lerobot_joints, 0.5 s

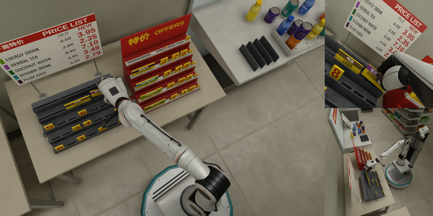R joints -12 5 101 -48 22 43, 753 105 163, 40 -2 -92, 91 -6 40, 0, tips 26 77 167, 30 98 182, 5 91 182, -13 47 95, -28 47 89. Torso joints 262. Base. Camera 223 278 1353, 24 -28 -93, -58 -81 9
{"j1.pos": -11.7, "j2.pos": 4.9, "j3.pos": 100.7, "j4.pos": -48.3, "j5.pos": 22.4, "j6.pos": 43.1, "grip.pos": 0, "thumb_x.pos": 26.1, "thumb_y.pos": 77.3, "thumb_z.pos": 167.4, "index_x.pos": 30.3, "index_y.pos": 97.6, "index_z.pos": 181.9, "middle_x.pos": 4.6, "middle_y.pos": 91.5, "middle_z.pos": 182.2, "ring_x.pos": -12.8, "ring_y.pos": 46.8, "ring_z.pos": 95.5, "little_x.pos": -28.0, "little_y.pos": 47.5, "little_z.pos": 89.1, "t1.pos": 262.0, "forward.pos": 0.0, "left.pos": 0.0, "turn_left.pos": 0.0}

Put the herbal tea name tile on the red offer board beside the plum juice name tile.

{"j1.pos": -5.9, "j2.pos": 3.8, "j3.pos": 90.6, "j4.pos": -23.5, "j5.pos": 30.6, "j6.pos": 10.5, "grip.pos": 0, "thumb_x.pos": 24.2, "thumb_y.pos": 76.5, "thumb_z.pos": 168.9, "index_x.pos": 30.0, "index_y.pos": 89.8, "index_z.pos": 180.6, "middle_x.pos": 5.0, "middle_y.pos": 84.9, "middle_z.pos": 180.5, "ring_x.pos": -13.5, "ring_y.pos": 46.4, "ring_z.pos": 95.4, "little_x.pos": -26.6, "little_y.pos": 47.8, "little_z.pos": 89.1, "t1.pos": 262.0, "forward.pos": -0.1, "left.pos": -0.2, "turn_left.pos": 0.0}
